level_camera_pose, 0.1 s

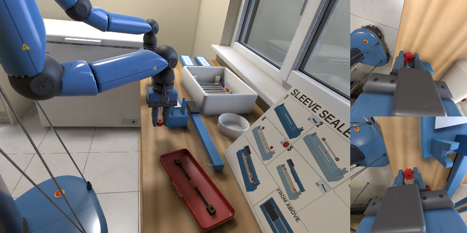R -6 414 596, 1 100 0, 96 0 28, 27. L -92 418 1040, 0 100 0, 96 0 27, 27. Base. Camera 1255, 6 54 84, 99 -11 0
R498604399501600500596500528027 L477605510500600500596500527027 B500500500

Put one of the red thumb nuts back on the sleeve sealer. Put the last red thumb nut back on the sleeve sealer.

R500592403501600500587500550000 L479594507500600500589500545000
